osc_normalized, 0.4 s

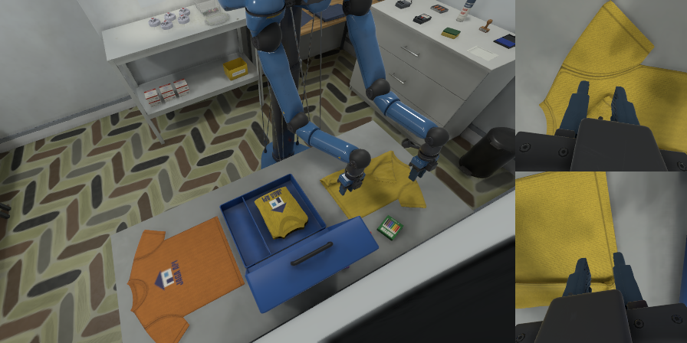R 586 -129 883, 2 -1 -100, -7 -100 0, 30. L 690 172 890, 16 -1 -99, -7 -100 0, 30. Base. Camera 874 -653 1823, -51 21 -83, 48 87 -8

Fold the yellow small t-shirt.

[0.244, -0.020, 0.066, 0.004, -0.025, 0.001, 0.35, 0.212, -0.051, 0.056, -0.021, -0.265, 0.001, 0.36, 0.000, 0.000, 0.000]
